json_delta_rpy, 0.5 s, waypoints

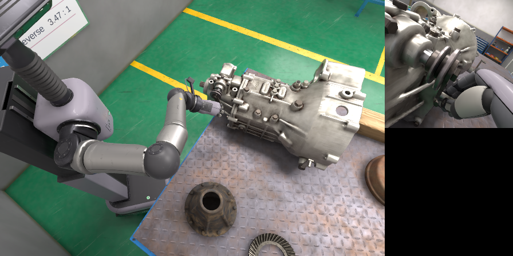R 544 -18 173, 43 21 -88, 78 -58 24, 0, tips 12 38 103, 18 42 105, 4 36 102, -10 38 103. Camera 385 -454 908, 4 46 -89, 98 -21 -6

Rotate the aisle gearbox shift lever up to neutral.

{"arm": {"position": {"x": 16.4, "y": -12.4, "z": 15.1}, "rotation": {"roll": -1.2, "pitch": -2.4, "yaw": -0.4}, "thumb": {"thumb_x": 6.9, "thumb_y": 34.4, "thumb_z": -24.2}, "index": {"index_x": -2.4, "index_y": -21.4, "index_z": -12.8}, "middle": {"middle_x": 0.8, "middle_y": -6.7, "middle_z": -4.1}, "ring": {"ring_x": 0.0, "ring_y": 0.5, "ring_z": 0.0}}}
